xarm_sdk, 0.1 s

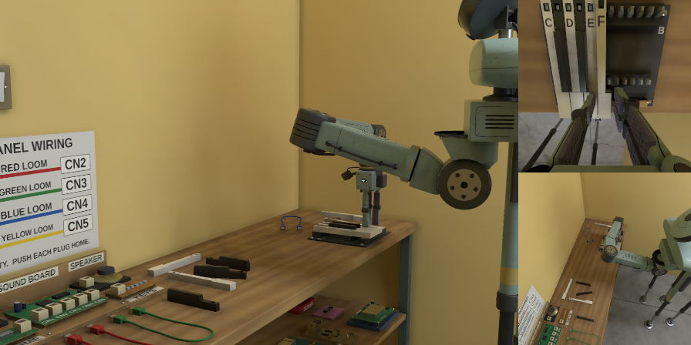R 461 -396 57, 0 0 -100, -29 -96 0, 30. Base. Camera 315 1402 440, 25 -96 -14, -97 -26 0
arm.set_servo_cartesian([460.6, -395.8, 57.0, 180.0, -0.1, -16.7])
arm.set_gripper_position(216)
base.move(0.0, 0.0, 0.0)

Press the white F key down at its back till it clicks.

arm.set_servo_cartesian([460.5, -395.8, 57.3, 180.0, 0.0, -16.7])
arm.set_gripper_position(260)
